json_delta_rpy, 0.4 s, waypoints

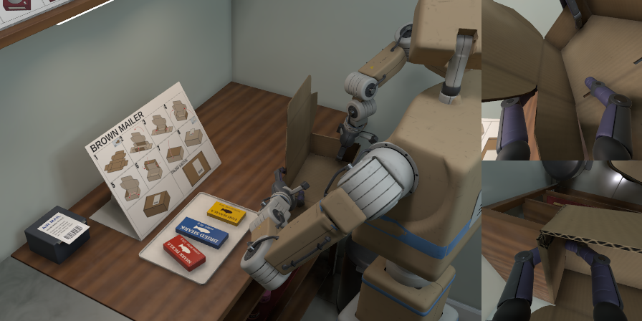R 412 -289 24, 31 -16 -94, -30 92 -26, 3, tips 0 -8 145, 0 11 142. L 423 -41 47, 40 -88 -26, -70 -11 -71, 65, tips 0 47 147, 0 -35 146. Base. Camera -327 1030 1058, 54 -61 -58, -75 -67 0

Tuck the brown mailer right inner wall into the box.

{"right": {"position": {"x": -0.7, "y": 2.5, "z": -4.1}, "rotation": {"roll": -0.1, "pitch": 0.2, "yaw": 0.2}, "grip": 0.09, "thumb": {"thumb_x": 0.0, "thumb_y": -4.4, "thumb_z": 0.3}, "index": {"index_x": 0.0, "index_y": 4.6, "index_z": 0.9}}, "left": {"position": {"x": -1.6, "y": 1.8, "z": -12.2}, "rotation": {"roll": 1.3, "pitch": -0.8, "yaw": 0.1}, "grip": 0.69, "thumb": {"thumb_x": 0.0, "thumb_y": 22.6, "thumb_z": -3.5}, "index": {"index_x": 0.0, "index_y": 0.8, "index_z": -0.1}}, "base": {"forward": 0.1, "left": 0.0, "turn_left": 0.0}}
